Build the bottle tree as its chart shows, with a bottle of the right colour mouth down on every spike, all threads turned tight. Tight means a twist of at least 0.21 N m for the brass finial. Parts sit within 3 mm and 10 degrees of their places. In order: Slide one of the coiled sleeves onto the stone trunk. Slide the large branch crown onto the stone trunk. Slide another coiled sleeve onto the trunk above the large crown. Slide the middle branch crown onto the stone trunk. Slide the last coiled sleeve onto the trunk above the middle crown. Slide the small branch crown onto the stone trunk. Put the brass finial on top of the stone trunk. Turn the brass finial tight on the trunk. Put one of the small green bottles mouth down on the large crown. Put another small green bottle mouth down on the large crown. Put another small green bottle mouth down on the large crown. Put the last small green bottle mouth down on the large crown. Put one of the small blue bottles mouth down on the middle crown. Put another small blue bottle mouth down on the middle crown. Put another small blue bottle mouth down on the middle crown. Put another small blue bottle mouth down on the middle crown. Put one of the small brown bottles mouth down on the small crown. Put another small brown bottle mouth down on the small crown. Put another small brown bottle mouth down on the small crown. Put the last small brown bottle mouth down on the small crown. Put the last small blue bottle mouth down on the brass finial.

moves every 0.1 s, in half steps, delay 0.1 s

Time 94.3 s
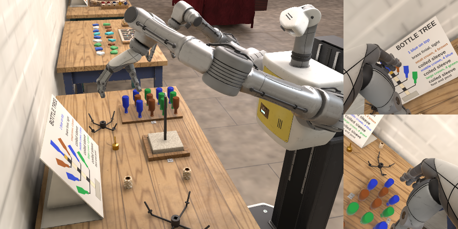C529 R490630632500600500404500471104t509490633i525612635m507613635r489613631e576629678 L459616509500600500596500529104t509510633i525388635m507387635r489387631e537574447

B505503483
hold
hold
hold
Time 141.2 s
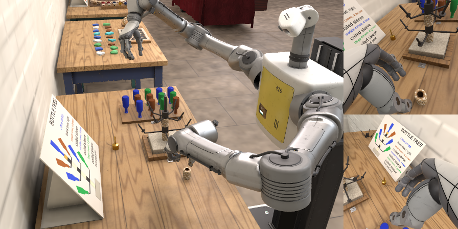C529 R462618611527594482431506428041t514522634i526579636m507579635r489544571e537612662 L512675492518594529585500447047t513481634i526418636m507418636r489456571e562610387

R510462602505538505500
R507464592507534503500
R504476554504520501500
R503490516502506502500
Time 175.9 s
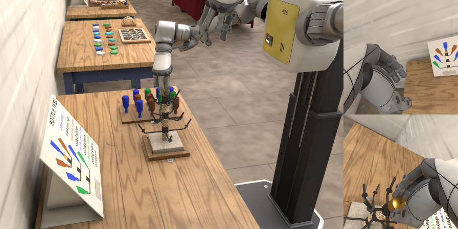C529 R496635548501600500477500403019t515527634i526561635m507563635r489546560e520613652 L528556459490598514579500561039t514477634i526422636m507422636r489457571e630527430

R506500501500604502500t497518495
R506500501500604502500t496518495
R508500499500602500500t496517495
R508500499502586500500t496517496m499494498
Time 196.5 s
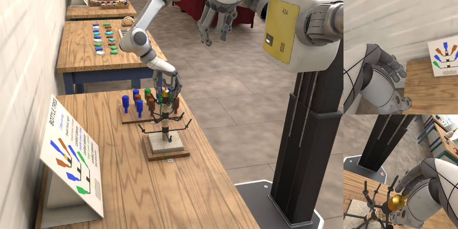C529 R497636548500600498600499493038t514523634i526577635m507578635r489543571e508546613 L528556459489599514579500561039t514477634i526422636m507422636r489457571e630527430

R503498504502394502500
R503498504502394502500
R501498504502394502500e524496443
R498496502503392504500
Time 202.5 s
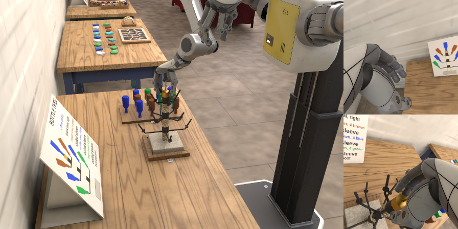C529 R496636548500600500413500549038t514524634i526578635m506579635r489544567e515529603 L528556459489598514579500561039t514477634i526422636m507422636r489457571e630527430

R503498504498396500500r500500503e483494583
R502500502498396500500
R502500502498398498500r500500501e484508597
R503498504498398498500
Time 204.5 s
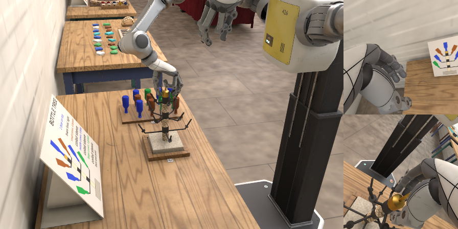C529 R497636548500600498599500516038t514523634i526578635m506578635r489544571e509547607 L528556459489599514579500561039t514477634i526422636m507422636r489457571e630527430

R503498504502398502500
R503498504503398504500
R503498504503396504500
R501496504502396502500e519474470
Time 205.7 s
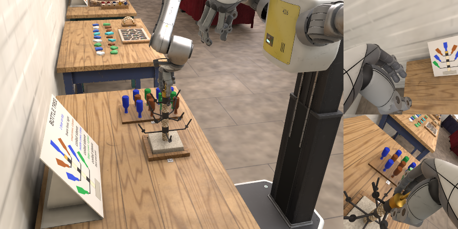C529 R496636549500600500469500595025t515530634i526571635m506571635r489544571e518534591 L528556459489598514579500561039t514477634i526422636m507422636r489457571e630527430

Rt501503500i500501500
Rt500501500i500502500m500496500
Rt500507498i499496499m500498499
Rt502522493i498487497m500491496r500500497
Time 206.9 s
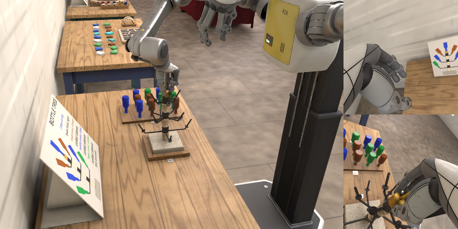C529 R496636548500600500546500589016t516535634i526569635m506566634r489544564e514547594 L528556459489599514579500561039t514477634i526422636m507422636r489457571e630527430

R506498501498600500500t504540480
R506498501498600500500t505540480i496479492r500501498
R504498501498600498500t505540480
R504500501498600498500t505540480r500502499
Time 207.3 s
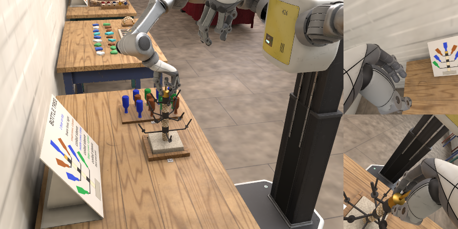C529 R496636548500600501598500521016t516534634i527568635m507566634r489545561e509552605 L528556459489598514579500561039t514477634i526422636m507422636r489457571e630527430

R506500501498600500500t505541480m498483492e484492586
R508498500498600500500t505541480
R508498499498600500500t505541479
R506500499496600499500t505541479
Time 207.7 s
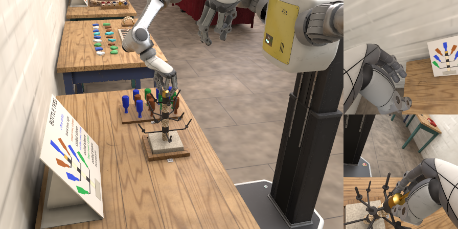C529 R496636548500600501585501448016t516534634i527567635m506565634r489547560e505549625 L528556459490598514579500561039t514477634i526422636m507422636r489457571e630527430

R506500501496600501500t505541479e507464570
R506500501498600500500t505541479
R506500499498600500500t505541479
R506500499498600500500t505541480m500485493
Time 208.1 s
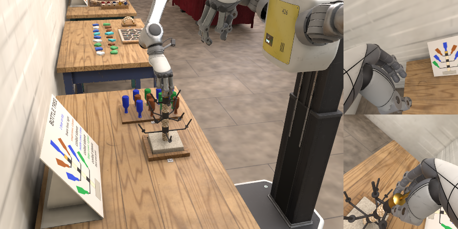C529 R496636548501600501524501403016t516534634i527568635m505564634r489547560e507540640 L528555459489599514579500561039t514477634i526422636m507422636r489457571e630527430

R507500497498600500500t505541480
R507498497498600502500t505541480
R506498497500600502500t505541480
R504500499502576502500t505541479e521460425
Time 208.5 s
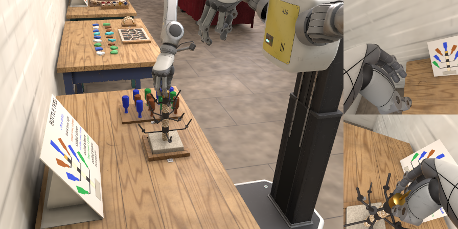C529 R496636548502600499450500413016t516534634i527568635m505565634r489547560e511524633 L528555459490599514579500561039t514477634i526422636m507422636r489457571e630527430

R502500502503536504500t505541479
Rt505541479
Rt505541479
Rt505541480
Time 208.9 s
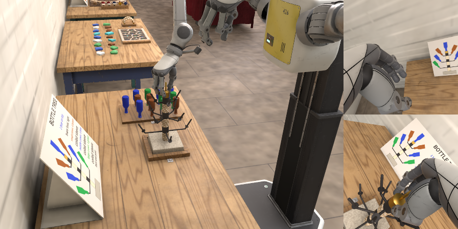C529 R496636549501600500429501429016t516534634i527568635m505565634r489547560e514519624 L528555459489598514579500561039t514477634i526422636m507422636r489457571e630527430

R504498497500504502500t505541480
R503498495500532502500t505541480e497508486
R501498496500558502500t505541479e492522481
R502500500500564502500t504541480e487532484
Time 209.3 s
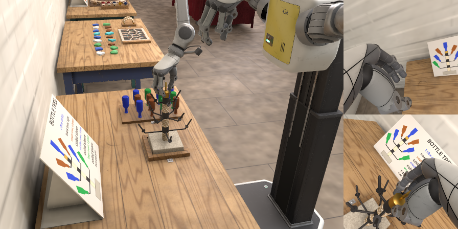C529 R496636548501600499418500442016t516533634i527567635m505564634r489547560e514519623 L528555459489599514579500561039t514477634i526422636m507422636r489457571e630527430

R502500502500560502500t504541480e482544491
R500500502502556502500t504541480e486538482
R500498500502554502500t504541479
R501498496502556502500t504541480
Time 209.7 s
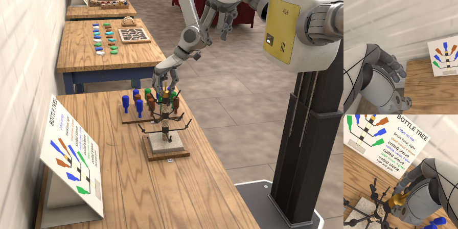C529 R496637549501600499401501485016t516533634i526567635m505565634r489547560e511526621 L528555459489599514579500561039t514477634i526422636m507422636r489457571e630527430

R503498495502556502500t504541479i496479491
R504498497502554502500t504541479e510504447
R502498498500554500500t504541479
R502498498500556500500t504541479
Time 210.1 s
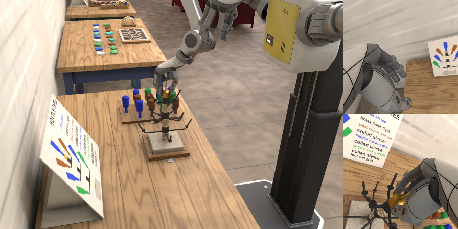C529 R496637549501600499404501527016t516534634i527567635m505565634r489547560e513527611 L528556459489598514579500561039t514477634i526422636m507422636r489457571e630527430

R500498498502556502500t504541479e511510451
R502498498502556502500t504541479
R502496498502552500500t504541479
R500496498500532500500t504541479
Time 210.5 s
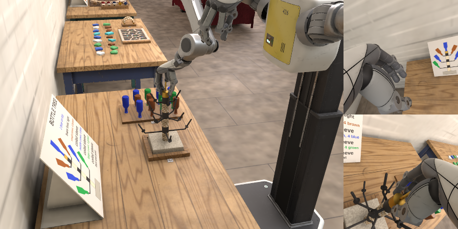C529 R497637549500600499424501565016t516534633i527568635m506565634r489547560e515529602 L528555459489599514579500561039t514477634i526422636m507422636r489457571e630527430

Rt504541480m500484492
Rt504541480
R500498498t504541480
Rt502532487i496483494m500488494
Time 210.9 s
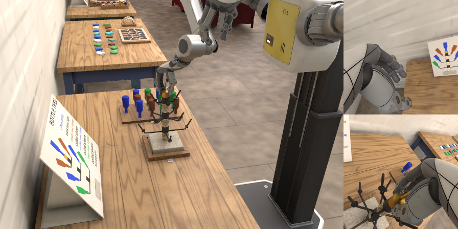C529 R497637549501600499430501571016t516534633i528568635m506566634r489547560e515531601 L528555459489599514579500561039t514477634i526422636m507422636r489457571e630527430

R500496498t501511497i498494498m500496498
Rt500499500i500501500m499500500
Rm499500500
Rm500500499
R500496500t500500499i500501500m501500500
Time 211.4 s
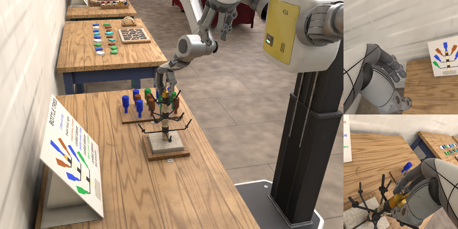C529 R496637549501600499430501572021t515531634i528569635m505568635r489547560e515531600 L528556459489598514579500561039t514477634i526422636m507422636r489457571e630527430

R500494502t500498500i500503500m501502500
R502484502t499494500i499507500m501506500r500499503
R502470502t498490500i499509500m501511500r500497506
R503444504t499492500i499508500m501513500r500497507
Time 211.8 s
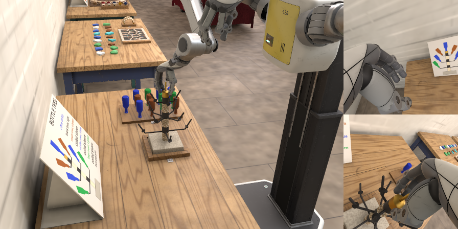C529 R496635549500600499430501572027t515529634i528573635m506571635r489547561e515530601 L528556459489598514579500561039t514477634i526422636m507422636r489457571e630527430

R501420508t500499500i499501500m500503500r500498507e515448515
R495420527t500499500i499502500m500501500
R489438549502496500500r500500503
R483480572502494500500
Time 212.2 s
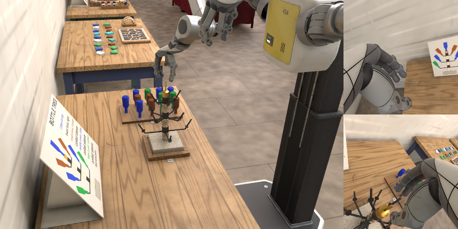C529 R495619552500600499430501571041t514523634i526579635m507580635r489543570e518519606 L528556459489598514579500561039t514477634i526422636m507422636r489457571e630527430

R478520588500494500500r500500501
R477542592500494500500
R478546590500494500500e484520564
R482548589500494500500e485522562
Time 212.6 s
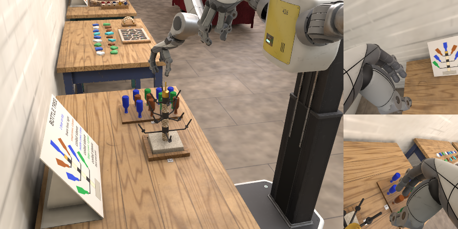C529 R490624571500600500426500567043t514522634i526581635m507580635r489543571e515518622 L528556459489598514579500561039t514477634i526422636m507422636r489457571e630527430

R482548587500494500500e483534570
R482550587500494500500e478560590
R480552587500494502500e479582606
R478552588500494502500e488586608
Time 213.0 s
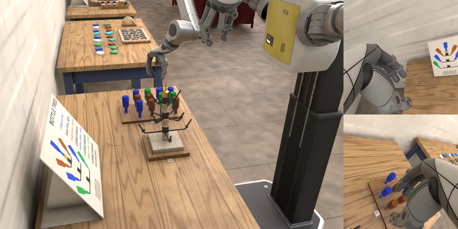C529 R485635589501600500423501564043t514522634i526581635m507580635r489543571e511526639 L528556459489598514579500561039t514477634i526422636m507422636r489457571e630527430

R480552589500494500500e499580604
R480552589498494500500e511574602
R480550587498494502500e518558586
R480548587500494502500e522544575
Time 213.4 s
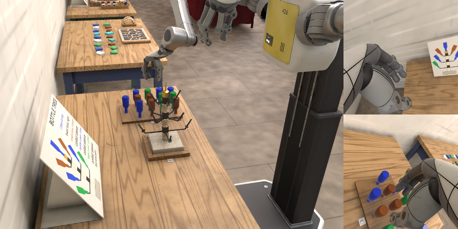C529 R481645606501600500420501560043t514522634i526581635m507580635r489543571e510543663 L528556459489598514579500561039t514477634i526422636m507422636r489457571e630527430

R480546587500494502500e527548576
R478546590498494502500e533548577
R478546590498494502500e533534565
R478544592500494500500e530522551
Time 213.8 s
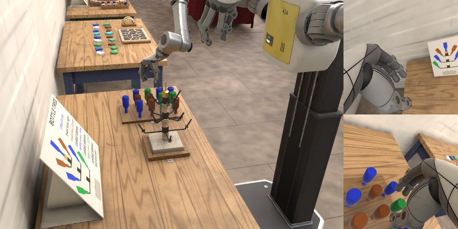C529 R476656625500600500417500556043t514522634i526581635m507580635r489543571e517553680 L528555459489598514579500561039t514477634i526422636m507422636r489457571e630527430

R479538583500494500500e526514542
R490524553
R497506517498498502500
hold
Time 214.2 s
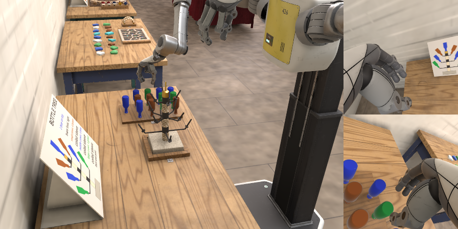C529 R472664642501600501415500553043t514522634i526581635m507580635r489543571e522556689 L528555459489599514579500561039t514477634i526422636m507422636r489457571e630527430

hold
hold
hold
R502498500
R502498498
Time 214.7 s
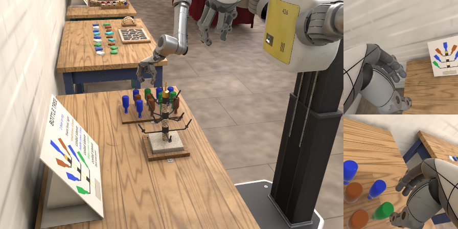C529 R471664641500600500415500552043t514522634i526581635m507580635r489543571e523556690 L528556459489599514579500561039t514477634i526422636m507422636r489457571e630527430

hold
hold
hold
R504540501
R507580503t500501500i500499500m500499500e490572490
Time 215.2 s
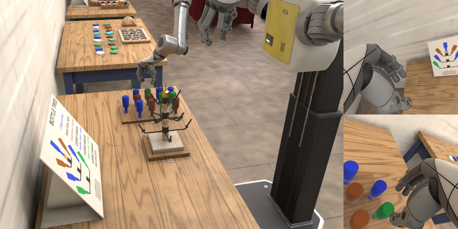C529 R471664641500600500415500553043t514522634i526581635m507580635r489543571e522557690 L528556459489599514579500561039t514477634i526422636m507422636r489457571e630527430

R505574503t501504500i500496500m500496500e495570493
R502548502
R502522502i500496500m500496500
R504506501t500503500i500496500m500496500
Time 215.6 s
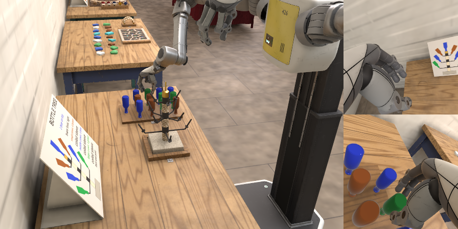C529 R472679641500600500415500553037t514524634i526578635m507577635r489543571e521569688 L528555459489599514579500561039t514477634i526422636m507422636r489457571e630527430

R504498499i500496500m500496500
Rt500503500i500496500m500496500
Rt500503500i500496500m500496500
Ri500496500m500496500
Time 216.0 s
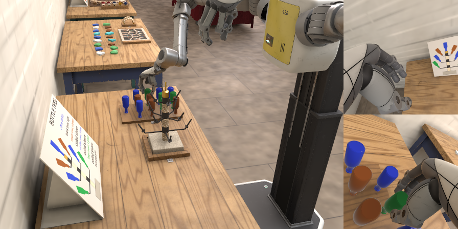C529 R472680641500600500415500553029t515527634i526573635m507573635r489543571e521569688 L528555459489598514579500561039t514477634i526422636m507422636r489457571e630527430

Rt500498500i500501500m500496500
Rt500503500i500499500m500500499
Rt501508498i499497499m500499499r500500498
Rt501510498r500500497
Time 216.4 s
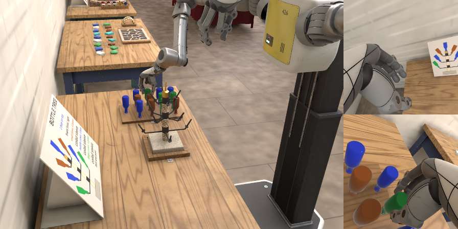C529 R472680641500600500415500553028t515526634i526572635m507570635r489543571e521569688 L528555459489599514579500561039t514477634i526422636m507422636r489457571e630527430

R502492502t500506499r500500497
R502460502t500506499m500497499r500500497
R500426498t500506499i500496499r500500497
R490410481504492497500t500508499i500495499m500496499r500500497e500440500
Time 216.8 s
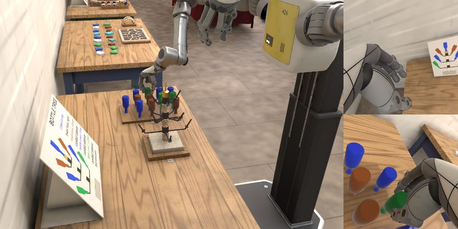C529 R472676641500600500415500552026t515528634i525572635m507571635r489544568e522567689 L528556459490599514579500561039t514477634i526422636m507422636r489457571e630527430

R478408459507482495500t500509498i499494499m500495499r500500497e488436482
R466418439509476494500t500510498r500501497e476446460
R459432424509474494500t500511497r500501497e470458449
R456442417509472494500t501512497i499493498m500494498e465464435
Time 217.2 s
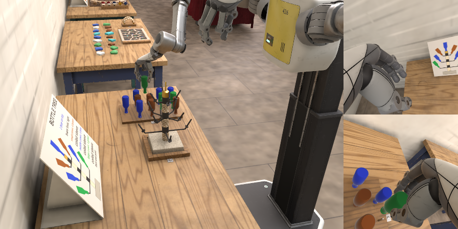C529 R467658633502600504409500542026t515529634i526571635m507570635r489544564e520555686 L528555459489599514579500561039t514477634i526422636m507422636r489457571e630527430

R457448412509472494500t501511497r500501498
R459454410507474495500t500511497
R462458407507474497500t500511497r499502499
R463462403507474497500t501512497e470484414
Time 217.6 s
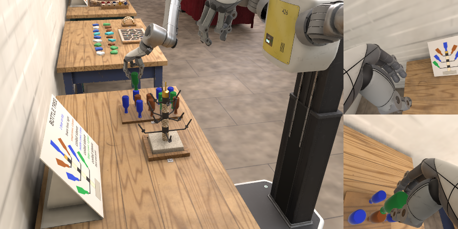C529 R458647614506599512403503523025t515529634i526570635m507570635r489545561e513548672 L528556459490599514579500561039t514477634i526422636m507422636r489457571e630527430

R465468401507474495500t501512497e473484409
R471474398507474495500t501512497e477492409
R475476397507474497500t500512498i499494499e481498408
R478478396507474497500t500512498e484504405
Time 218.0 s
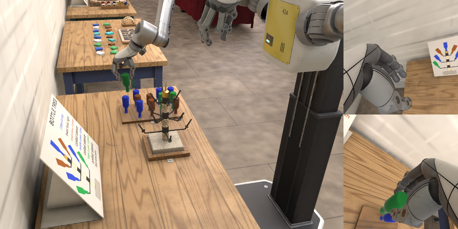C529 R451640595507598518400506506025t515529634i526570635m507570635r488547560e508544653 L528556459489599514579500561039t514477634i526422636m507422636r489457571e630527430

R484484395507474497500t500512497e488510405
R492488394507472497500t500512497e494510405
R502492392507472497500t500512497e498516403
R513498394507474497500t500512497e503520406
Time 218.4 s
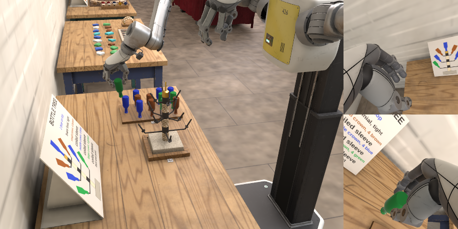C529 R446637568506596527402511483025t515529634i526571636m507570635r488547560e505545632 L528556459489599514579500561039t514477634i526422636m507422636r489457571e630527430

R521502396507474497500t500512497e507524407
R532506398507474497500t500512497e512526410
R545510404507474497500t500512497e515524418
R558514410507472497500t500512497e519518425
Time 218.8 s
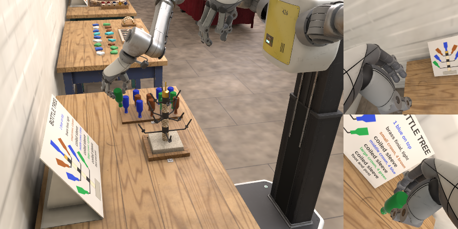C529 R450637545504594534408517465025t515529634i526571636m507570635r488547560e507549612 L528556459489599514579500561039t514477634i526422636m507422636r489457571e630527430

R568518418507472495500t500512497e520516435
R578518428507474495500t500512497
R586518437507474495500t500512497
R591518444507474495500t500512497
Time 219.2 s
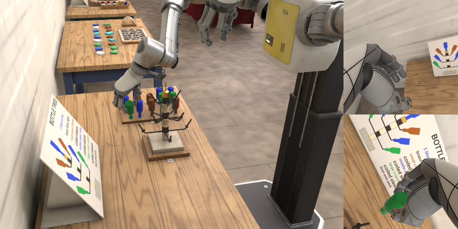C529 R462641528500592540416522450025t515529634i526571636m507570635r488547560e511552598 L528556459489599514579500561039t514477634i526422636m507422636r489457571e630527430

R596518449507474495500t500512497e520506456
R600518459507474495500t500512497e521500457
R604516466507474495500t500512497
R606516470507474495500t500512497
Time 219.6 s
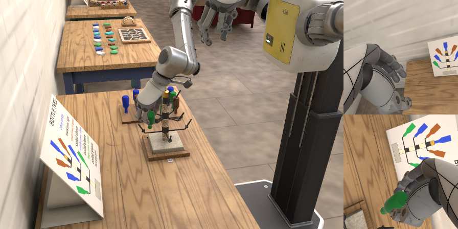C529 R485646515494589546431529434025t515529634i526571636m507570635r488547560e515552589 L528556459489598514579500561039t514477634i526422636m507422636r489457571e630527430

R599512473507476495500t500512497
R560506485505486495500t500512497
R520500496t500512497
Rt500512497
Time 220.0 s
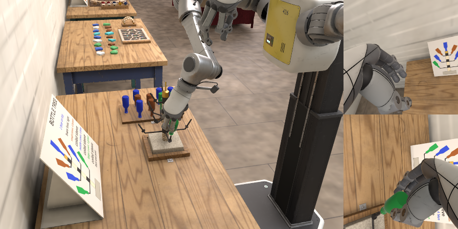C529 R504649509489587549443535425025t515529634i526571636m507570635r488547560e519552583 L528556459489598514579500561039t514477634i526422636m507422636r489457571e630527430

Rt500512497
Rt500512497
Rt500511497
R503498504t500511497
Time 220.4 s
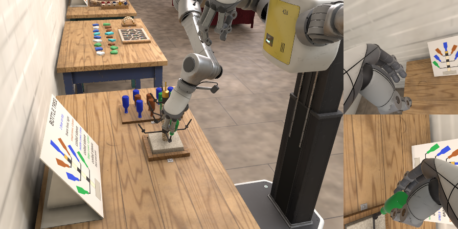C529 R504649509490587549444536425025t515529634i526571636m507570635r488547560e519553583 L528556459490599514579500561039t514477634i526422636m507422636r489457571e630527430

R503498504t500512497
Rt500512497
Rt500512497
Rt500512497
R503496504t500512497
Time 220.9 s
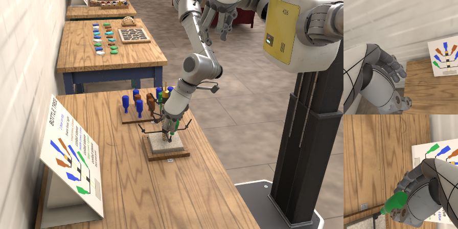C529 R504649509490587549444535425025t515529634i526571636m507570635r488547560e519553583 L528556459489598514579500561039t514477634i526422636m507422636r489457571e630527430

R502504510498498500500t500512497
R499516518496498503500t500512497e494508509
R499524525496498503500t500512497e492512512
R498524521t500512497e494516509
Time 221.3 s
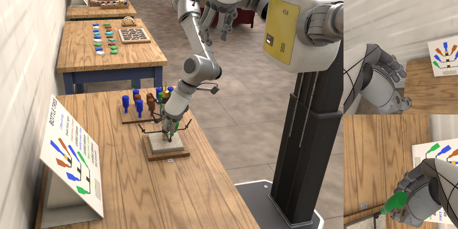C529 R504651511488587547444534424025t515529634i526571636m507570635r488547560e518553585 L528556459489598514579500561039t514477634i526422636m507422636r489457571e630527430

R497528519t500512497e495520507
R498532523t500512497e494524509
R498532523t500512497e494524509
R499526518t500512497e497518505
